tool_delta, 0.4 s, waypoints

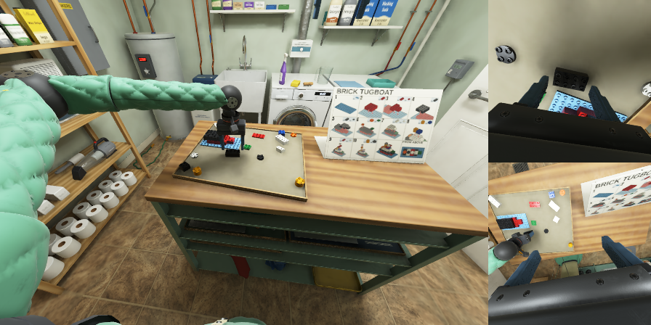R 264 -18 621, 0 100 0, 100 0 -8, 110. L -50 414 584, 0 100 0, -100 0 3, 73. Camera 470, 0 65 76, 100 0 0

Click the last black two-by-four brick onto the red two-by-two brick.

R501500500 L500501522500500500460
